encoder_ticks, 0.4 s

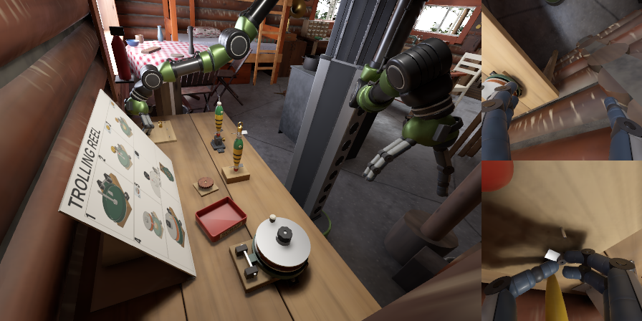R joints 9 33 44 -3 -39 -131, 727 -259 855, 20 42 -89, -70 69 17, 5, tips 0 -12 129, 12 12 130, -12 7 130. L joints 35 -11 133 -43 -106 -96, 308 471 1033, 21 17 -96, -66 75 -1, 126, tips 0 75 145, 12 -74 147, -12 -74 147. Torso joints 736. Base. Camera 826 556 1318, -48 -65 -59, -83 54 9
2147,2418,2549,2018,1607,557,5,0,-12,129,12,12,130,-12,7,130,2445,1921,3558,1557,841,957,126,0,75,145,12,-74,147,-12,-74,147,736,0,0,2048

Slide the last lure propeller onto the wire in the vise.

2145,2393,2624,2019,1559,555,1,0,-10,128,12,9,130,-12,7,130,2446,1921,3559,1558,841,957,126,0,75,145,12,-74,147,-12,-74,147,736,0,0,2048
